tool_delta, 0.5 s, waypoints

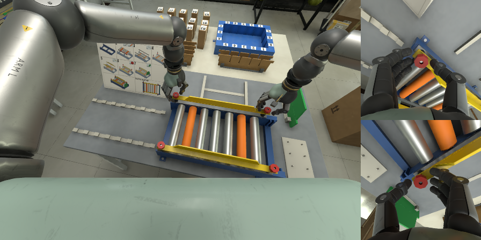R 406 544 370, 0 100 0, -75 0 66, 39, tips 0 -29 145, 23 27 147, 0 28 147, -23 27 146. L -24 544 460, 1 100 0, 90 0 43, 39, tips 0 29 145, 23 -27 146, 0 -27 147, -23 -28 147. Base. Head 0 60. Camera 677, 0 87 50, 100 0 0

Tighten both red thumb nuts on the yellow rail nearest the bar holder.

R498499500500500366499t500500500i500499499m500501500r500500500 L500501500500500370501t500500500i500500500m500499500r500502499 B500500500 E503500
